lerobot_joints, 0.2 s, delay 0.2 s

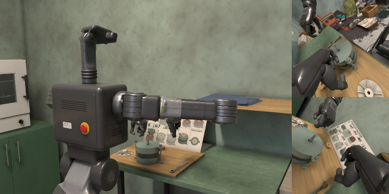R joints 84 62 -96 130 37 -45 44, 438 -147 173, 31 3 -95, 71 66 25, 12, tips 17 28 106, 17 66 108, 7 44 74, -10 40 66, -21 39 60. L joints 69 35 -71 87 106 -77 -56, 437 87 130, -10 1 -99, 23 97 -1, 24, tips 17 -20 106, 16 -75 108, 6 -43 74, -10 -40 66, -22 -39 59. Torso joints 322. Base. Camera -832 -853 595, 82 56 -15, 56 -83 -2
{"right_j1.pos": 83.8, "right_j2.pos": 62.3, "right_j3.pos": -96.0, "right_j4.pos": 130.1, "right_j5.pos": 36.7, "right_j6.pos": -44.7, "right_j7.pos": 43.9, "right_grip.pos": 12, "right_thumb_x.pos": 17.3, "right_thumb_y.pos": 28.1, "right_thumb_z.pos": 106.3, "right_index_x.pos": 17.3, "right_index_y.pos": 66.4, "right_index_z.pos": 107.6, "right_middle_x.pos": 6.7, "right_middle_y.pos": 43.6, "right_middle_z.pos": 73.9, "right_ring_x.pos": -9.8, "right_ring_y.pos": 39.9, "right_ring_z.pos": 65.9, "right_little_x.pos": -21.5, "right_little_y.pos": 39.2, "right_little_z.pos": 59.7, "left_j1.pos": 68.9, "left_j2.pos": 35.0, "left_j3.pos": -70.6, "left_j4.pos": 86.8, "left_j5.pos": 105.6, "left_j6.pos": -77.5, "left_j7.pos": -55.7, "left_grip.pos": 25, "left_thumb_x.pos": 16.7, "left_thumb_y.pos": -19.5, "left_thumb_z.pos": 106.3, "left_index_x.pos": 16.4, "left_index_y.pos": -74.5, "left_index_z.pos": 107.9, "left_middle_x.pos": 6.4, "left_middle_y.pos": -43.0, "left_middle_z.pos": 73.7, "left_ring_x.pos": -9.5, "left_ring_y.pos": -40.5, "left_ring_z.pos": 65.7, "left_little_x.pos": -21.5, "left_little_y.pos": -39.3, "left_little_z.pos": 59.3, "t1.pos": 321.8, "forward.pos": 0.0, "left.pos": 0.0, "turn_left.pos": 0.0}

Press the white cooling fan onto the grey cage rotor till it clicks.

{"right_j1.pos": 80.4, "right_j2.pos": 68.3, "right_j3.pos": -94.9, "right_j4.pos": 129.5, "right_j5.pos": 28.6, "right_j6.pos": -37.2, "right_j7.pos": 43.2, "right_grip.pos": 13, "right_thumb_x.pos": 16.7, "right_thumb_y.pos": 27.4, "right_thumb_z.pos": 106.3, "right_index_x.pos": 17.2, "right_index_y.pos": 67.1, "right_index_z.pos": 107.8, "right_middle_x.pos": 6.6, "right_middle_y.pos": 43.7, "right_middle_z.pos": 74.0, "right_ring_x.pos": -9.8, "right_ring_y.pos": 39.9, "right_ring_z.pos": 66.1, "right_little_x.pos": -21.1, "right_little_y.pos": 39.3, "right_little_z.pos": 59.3, "left_j1.pos": 64.3, "left_j2.pos": 44.6, "left_j3.pos": -69.1, "left_j4.pos": 92.7, "left_j5.pos": 100.4, "left_j6.pos": -63.9, "left_j7.pos": -32.2, "left_grip.pos": 25, "left_thumb_x.pos": 16.6, "left_thumb_y.pos": -19.8, "left_thumb_z.pos": 106.7, "left_index_x.pos": 16.4, "left_index_y.pos": -74.6, "left_index_z.pos": 107.8, "left_middle_x.pos": 6.4, "left_middle_y.pos": -43.1, "left_middle_z.pos": 73.5, "left_ring_x.pos": -9.5, "left_ring_y.pos": -40.5, "left_ring_z.pos": 65.3, "left_little_x.pos": -21.4, "left_little_y.pos": -39.3, "left_little_z.pos": 59.4, "t1.pos": 321.9, "forward.pos": 0.0, "left.pos": -0.1, "turn_left.pos": 0.0}
